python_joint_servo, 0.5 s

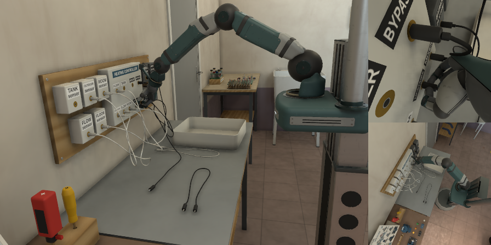R joints 11 51 76 24 104, 781 -106 253, 61 48 -63, -2 -79 -62, 0, tips 15 36 106, 18 58 109, 6 44 64. Torso joints 757. Base. Camera 173 1135 566, 28 -92 -28, -96 -28 -5
arm.servo_j([0.186, 0.883, 1.322, 0.426, 1.811])
arm.gripper.move(0.000)
arm.move_thumb(0.015, 0.036, 0.106)
arm.move_index(0.018, 0.058, 0.109)
arm.move_middle(0.006, 0.044, 0.064)
torso.move(0.757)
base.move(0.000, 0.000, 0.000)

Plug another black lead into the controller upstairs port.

arm.servo_j([0.218, 0.706, 1.566, 0.358, 1.804])
arm.gripper.move(0.014)
arm.move_thumb(0.017, 0.027, 0.107)
arm.move_index(0.017, 0.069, 0.108)
arm.move_middle(0.006, 0.043, 0.074)
